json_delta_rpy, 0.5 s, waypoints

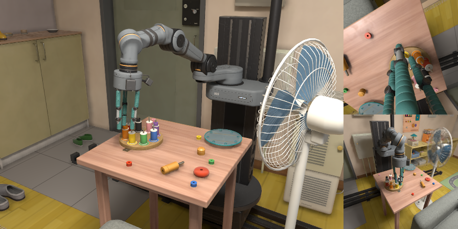R 709 -170 108, 12 -4 -99, 28 -96 8, 40. Base. Camera 1534 492 550, -81 -46 -36, -49 87 0

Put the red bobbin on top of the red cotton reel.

{"arm": {"position": {"x": 85.8, "y": 67.3, "z": -56.0}, "rotation": {"roll": -2.0, "pitch": -11.4, "yaw": -9.4}}}
